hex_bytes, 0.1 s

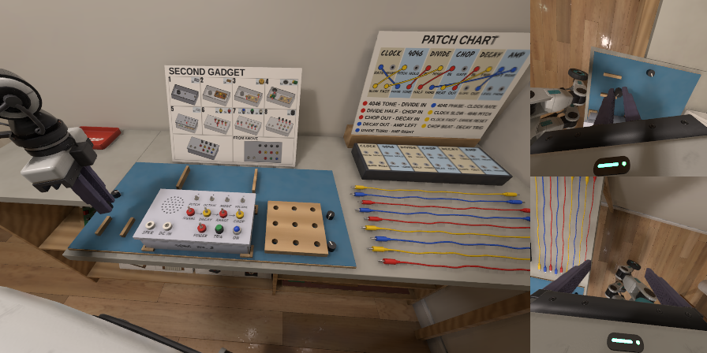R 437 203 22, 0 100 0, 3 0 -100, 128. L -375 378 294, 0 100 1, -28 -1 96, 18. Base. Camera 457, 0 70 71, 100 0 0

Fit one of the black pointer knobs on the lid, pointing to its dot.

8008008008008008000007557D575281580666AFF2800800800
